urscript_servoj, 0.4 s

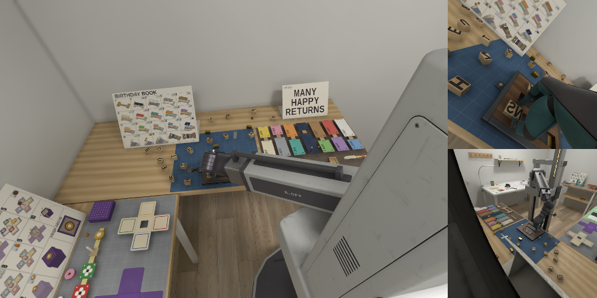R joints -48 73 49 -36 -57 71, 496 378 36, -1 -1 -100, 99 -12 -1, 14, tips 15 25 122, 15 71 123, 6 36 85, -8 31 75, -18 32 67. Torso joints 692. Base. Camera -142 369 848, 69 -6 -72, -17 -98 -8
servoj([-0.8421, 1.2744, 0.049, -0.6317, -0.9877, 1.2408])
rq_move(217)
set_thumb([0.015, 0.025, 0.122])
set_index([0.015, 0.071, 0.123])
set_middle([0.006, 0.036, 0.085])
set_ring([-0.008, 0.031, 0.075])
set_little([-0.018, 0.032, 0.067])
set_torso([0.692])
set_base([0.000, 0.000, 0.0000])

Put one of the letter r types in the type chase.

servoj([-0.8158, 1.3233, 0.044, -0.5933, -0.9901, 1.1076])
rq_move(199)
set_thumb([0.015, 0.020, 0.122])
set_index([0.015, 0.075, 0.123])
set_middle([0.006, 0.036, 0.087])
set_ring([-0.009, 0.032, 0.077])
set_little([-0.018, 0.032, 0.070])
set_base([0.000, 0.000, 0.0001])
